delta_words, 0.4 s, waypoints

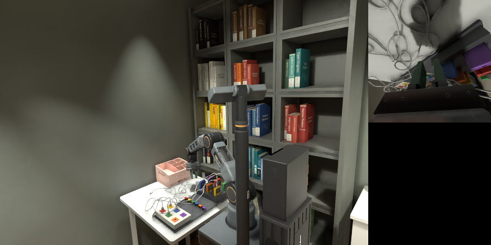R 30 656 1402, 5 96 -29, 99 -2 11, 20. Base. Camera 762, -1 18 98, 100 6 0

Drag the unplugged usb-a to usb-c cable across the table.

R right 2 down 40 near 27 tipnear 5 ccw 9 B500500500
